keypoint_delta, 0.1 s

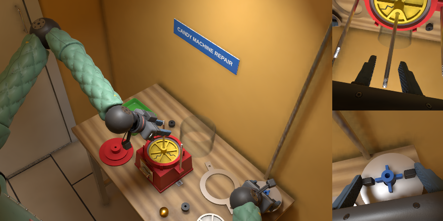R 375 1065 588, 59 64 49, 63 0 -77, 99. L -4 866 734, 65 65 39, -52 0 86, 44. Base. Camera 1121, 0 73 69, 100 -1 0

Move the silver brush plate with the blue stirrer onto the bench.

R501521499508500491493500509 L499552500 B500500500
